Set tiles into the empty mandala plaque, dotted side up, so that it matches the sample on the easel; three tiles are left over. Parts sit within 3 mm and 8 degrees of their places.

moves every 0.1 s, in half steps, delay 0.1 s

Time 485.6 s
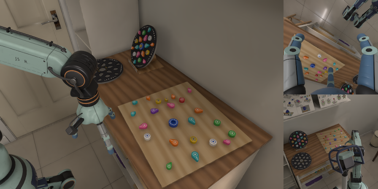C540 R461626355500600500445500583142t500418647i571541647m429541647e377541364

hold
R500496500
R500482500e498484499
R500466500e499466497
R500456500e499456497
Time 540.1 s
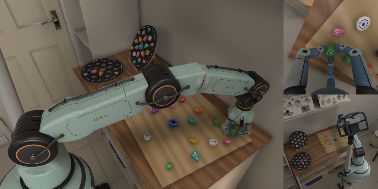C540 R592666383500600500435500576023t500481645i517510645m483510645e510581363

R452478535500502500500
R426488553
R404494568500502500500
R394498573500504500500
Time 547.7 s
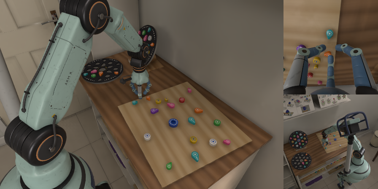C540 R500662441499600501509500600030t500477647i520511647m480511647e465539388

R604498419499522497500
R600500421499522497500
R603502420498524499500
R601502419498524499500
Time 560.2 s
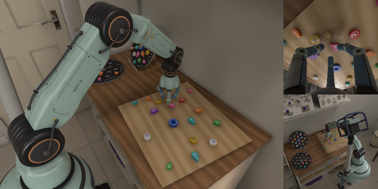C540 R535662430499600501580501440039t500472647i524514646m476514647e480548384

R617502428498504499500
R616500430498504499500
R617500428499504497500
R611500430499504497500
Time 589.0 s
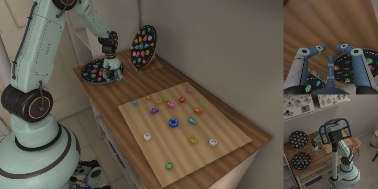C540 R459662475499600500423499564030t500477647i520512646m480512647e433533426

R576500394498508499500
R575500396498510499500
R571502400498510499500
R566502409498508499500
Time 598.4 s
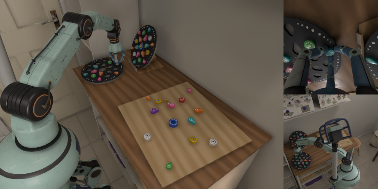C540 R455670538500600501588500453021t500482645i516510646m484509645e431575460

Rt500498501
R502494501m497501501
R500486500t500498500
R501474498500498500500t500494500i504502500m495503500
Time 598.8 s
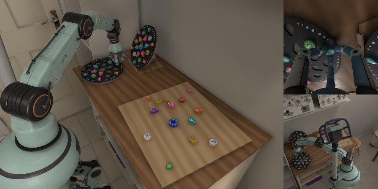C540 R456669538500600501588500453025t500480646i518511646m481510646e431574460

R504464493500494500500t500494500i505502500m496503500
R515466474500480500500i505502501
R530478448500460500500m498502501
R545488420500440500500
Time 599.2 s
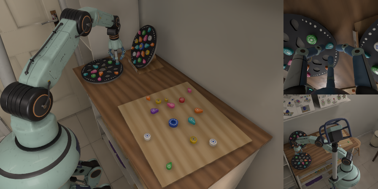C540 R457663536500600502591500459035t500474646i522512646m478513646e431569458

R558496397498422499500
R566498388498412499500
R571500384498408499500t500499501
R574500386498408499500
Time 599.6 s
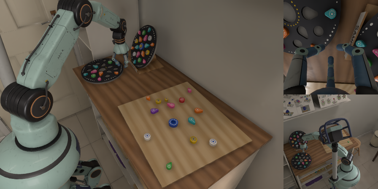C540 R469662516500600502599499512037t500474646i523513646m477514647e438555446

R575500388498408499500
R576500387498408499500
R579500386498408499500
R581500390497406498500
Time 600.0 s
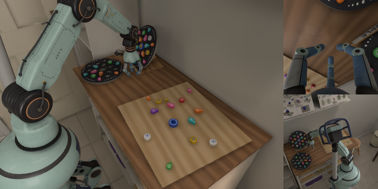C540 R487662488500600502562499578038t500473647i523513646m477514647e447545430

R581500394497408498500
R584500393498408499500
R584500393498408499500
R585500394498406499500
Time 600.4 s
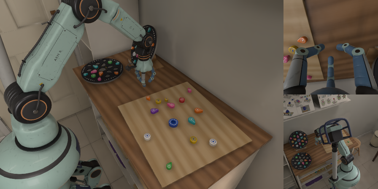C540 R503662467500600501507499600038t500473647i523513646m477514647e453543422

R589500396498406499500
R589500399498408499500
R586500406498414499500
R571504423499428497500
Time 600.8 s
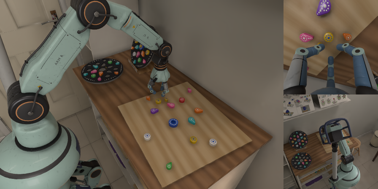C540 R524662442499600501436499577038t500473647i523513646m477514647e463546410

R551514442499446497500
R530518467498468499500
R514516487498486499500
R505512498
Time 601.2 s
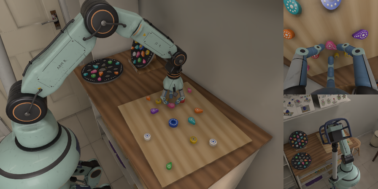C540 R534665431499600500414499550038t500473647i523513646m477514647e468550407

hold
hold
hold
hold
hold
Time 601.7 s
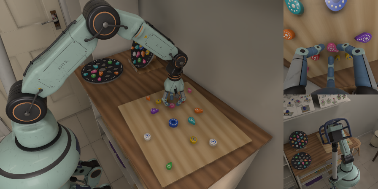C540 R534666431500600500413500550038t500473647i523513646m477514647e469550407

R498508499
R498516499500498500500
R500518500
R500516500
R500512500
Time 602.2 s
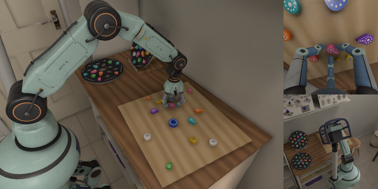C540 R534668431500600500413500549038t500473647i523513646m477514647e469552407

R500508500t500506500i496498500m505497500
hold
R500502500t500506500i496498500
Rt500505500i496498500m505497500
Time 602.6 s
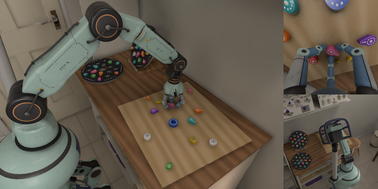C540 R534670431500600500413500549031t500477647i521512647m479512647e470552407

Rt500505498i496498498m505497498
Rt500513494i485492492m515491492
Rt500517491i479488488m522487487
Rt500515493i481489490m519489489
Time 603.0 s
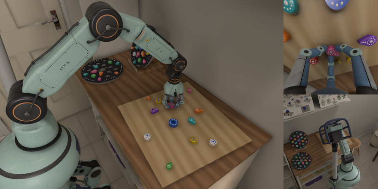C540 R534670431500600500413500549023t500481646i518510646m483510646e470553407

Rt500515492i480489489m520488488
Rt500512494i484491492m517491491
hold
R500498500
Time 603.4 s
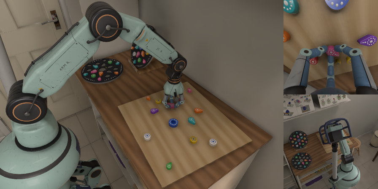C540 R534670431500600500413500549022t500482646i517510646m483510646e470553407

R500496500
R500496500
R500494500
R500490500
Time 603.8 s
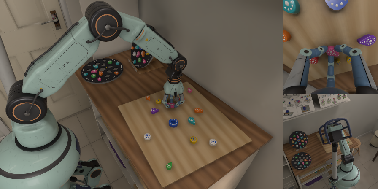C540 R534669431500600500413500549022t500482646i517510646m484510646e470552407

R500484500
R499478502
R493472508500506500500
R483470518500512500500
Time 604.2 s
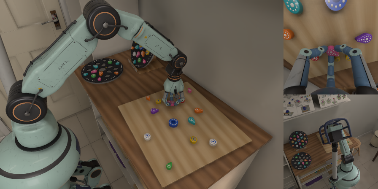C540 R534666431500600500413500549022t500482646i517510646m484510646e469550407

R460478542500524500500
R440490565500538500500
R424496581499550502500t500513494i482491491m518490490
R415498592499556502500t500515493i480490489m520488488
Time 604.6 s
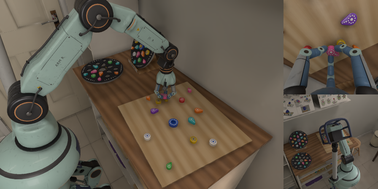C540 R524662442500600500426500568022t500482646i517510646m484510646e463546410

R410500598500560500500t500517492i478488487m522487486
R410500598502560501500t500517491i477487486m523487485
R407500599502560501500
R410500598502560501500i478488487m523487486
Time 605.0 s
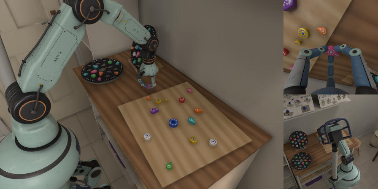C540 R504662463500600500463500593021t500482646i517510646m484510646e454543419

R410500598502562501500
R411500597502560501500
R410500598499560502500
R409500600499562502500
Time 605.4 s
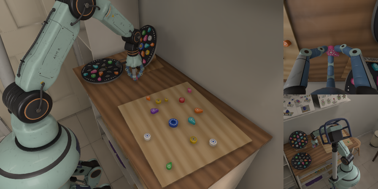C540 R482662487500600499513501599021t500483646i517510646m484510646e443544432

R407500599502562501500
R407500599502562501500
R409500600502562501500
R410502598502560501500
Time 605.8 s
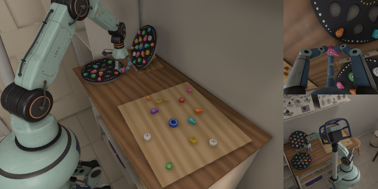C540 R464662506500600499551501586021t500483646i517510646m484510646e437547440

R412502595502558501500
R421502586502554501500
R440508565502540501500
R459514544502526501500
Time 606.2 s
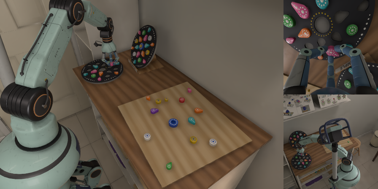C540 R444663527500600499583501556021t500483646i517510646m484510646e427558453

R481516521501514498500
R495514509501506498500t500511495i484492491m516491491
hold
R500502500502500501500
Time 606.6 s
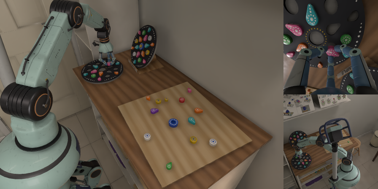C540 R442665530500600499586500550021t500482646i517510646m484510646e425561455

hold
hold
hold
R500506500
R498512499503500499500
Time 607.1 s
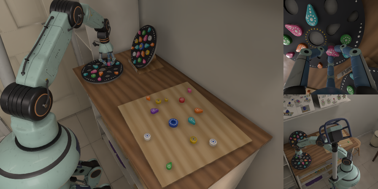C540 R442666530500600500586500550022t500482646i517510645m483510646e425561455

R498514499
R498512499
R500512500
R500510500
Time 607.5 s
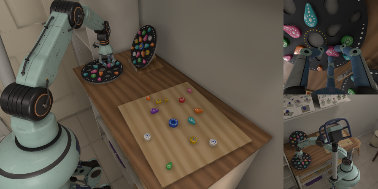C540 R441669530500600501586499550022t500482646i517510645m483510646e425561456

R500508500
R500506500
hold
Ri483491491m517491491
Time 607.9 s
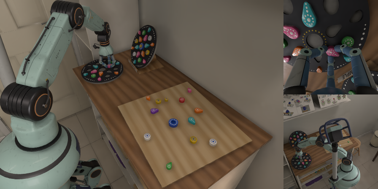C540 R442670530500600501586499550022t500482646i517510645m484510646e425562456

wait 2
Rt500506498i491495496m509495496
Rt500499500i499500500m500499500
Rt500498500i502501500m498501500
Rt500496500i503502500m497502500
Rt500494500i505503500m495503500
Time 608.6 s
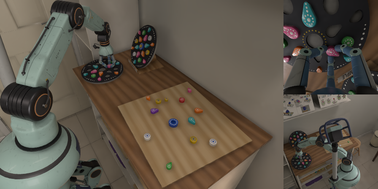C540 R442670530500600501586499550025t500481646i518511646m482510646e425562456

Rt500492500i505503500m495503500
Rt500492501i502501501m494503501
Rt500494501
R500496500t500497501m496502501
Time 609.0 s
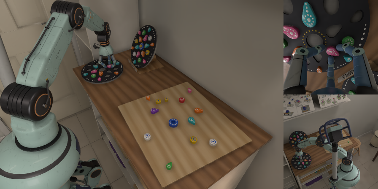C540 R441670530500600501586499550037t500472646i523513646m478513646e425562456

R500486500t500501500
R501474498500498500500t500505500i498499500m503498500
R506466494
R518466476500496500500t500508497i489493495m511494496
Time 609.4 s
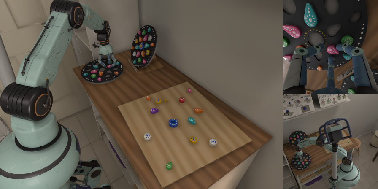C540 R442666530501600501586499551037t500474647i522513647m476514647e425559454

R535478451500492500500t500502500i499499500m503499500
R554488429500488500500t500509497i489494495m511494495
R570496409498484499500t500497501i503502501m498501501
R577498397498482499500t500498501i504503501m497501501
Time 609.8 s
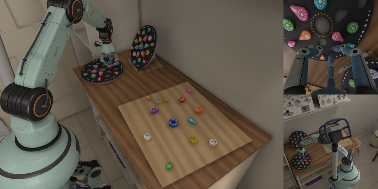C540 R451662518501600502582498557020t500481645i514508644m485509644e431550445

R580500391499482497500i507504503m494503503
R580500391499482497500
R581500390498482499500
R583500391498482499500
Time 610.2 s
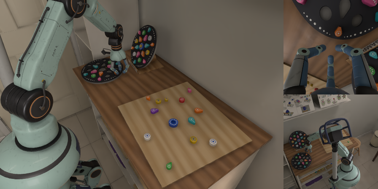C540 R468662494502600502573497568030t500477646i520512646m480511646e438541432

R582500392498482499500
R580500391498482499500
R580500391499482497500
R580500391499482497500
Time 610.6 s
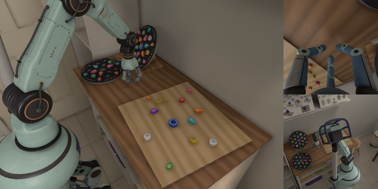C540 R484662474502600502565497576031t500477646i520512647m480512647e444538424

R575500400498484499500
R564504416497486498500
R546512439497490498500
R527516465498494499500
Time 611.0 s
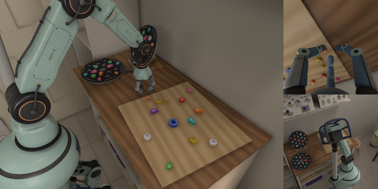C540 R501662450502600502554497584031t500477646i520512647m480512647e451537413

R511516485
R502512497
R500506500
hold
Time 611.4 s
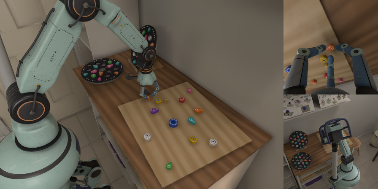C540 R504665447502600502553497585031t500477646i520512647m480512647e453538413

hold
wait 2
R501508503500498500500
R502518504
R503520502
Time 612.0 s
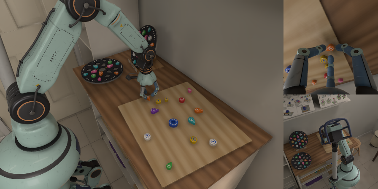C540 R504667447503600502552497585031t500477646i520512647m480512647e454539414

R502518501
R500512500
R500506500t500505500i496498500m504498500
R500504500
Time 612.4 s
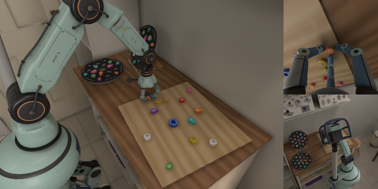C540 R504670447503600502552497585030t500477646i520512647m480512647e455541415

R500504500t500505500i496497500m505498500
Rt500505500i496497500m505497500
Rt500503499i496498498m504498498
Rt500513493i483490490m517490490
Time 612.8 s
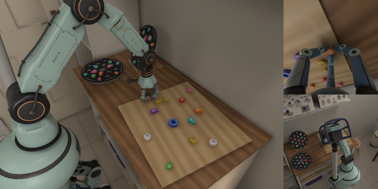C540 R504671447503600502552497585020t500483647i516509647m484509647e455541415

Rt500523486i471484479m528483479
Rt500525484i469482476m531482476
Rt500526484i468481474m532481474
hold
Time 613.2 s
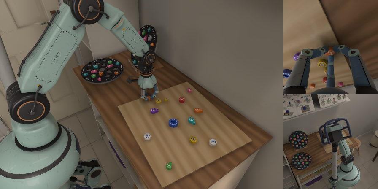C540 R504671447503600502552497585014t500485645i514508645m487508645e455541415

Rt500526484
R500498500i468482474
R500496500
R500494500
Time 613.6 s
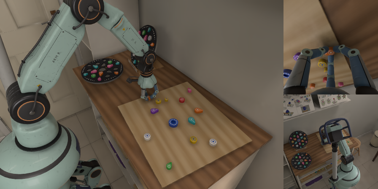C540 R504670447503600502552497585014t500486645i514508645m487508645e455541415

R500494500
R500490500
R500484500
R499480502
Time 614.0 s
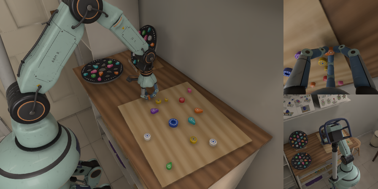C540 R504668447503600502552497585014t500486645i514508645m487508645e454540414

R492474507
R481470517500498500500
R460476537500492500500
R437488558500488500500t500525484i469482475m531482475
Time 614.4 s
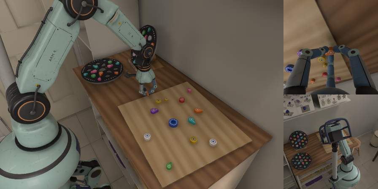C540 R499662452503600502550497587014t500486645i514508645m487508645e450536414

R418496575500488500500
R407498587500486500500
R401500589500484500500
R399500592501484503500
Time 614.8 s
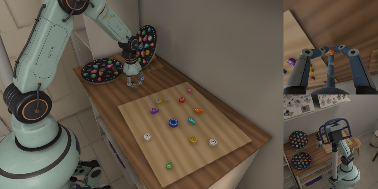C540 R480662469503600502540497591014t500486645i514508645m487508645e441535422

R403500590501484503500
R403500590502484501500
R402500592502484501500
R402502592502484501500
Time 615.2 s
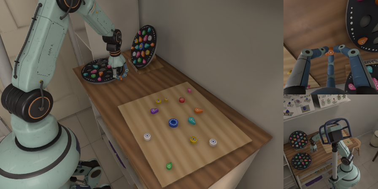C540 R461662487503600502530497595014t500486645i514508645m487508645e435536429

R403500590502484501500
R400500591499482502500
R402500592499482502500
R405502591502484501500
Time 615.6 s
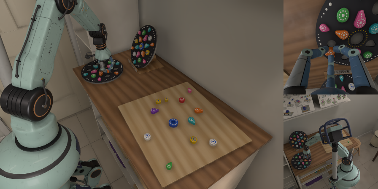C540 R437662509502600501517498599014t500486645i514508645m487508645e423543442

R403500590502484501500
R403500590502484501500
R406500589502486501500
R416502579502488501500
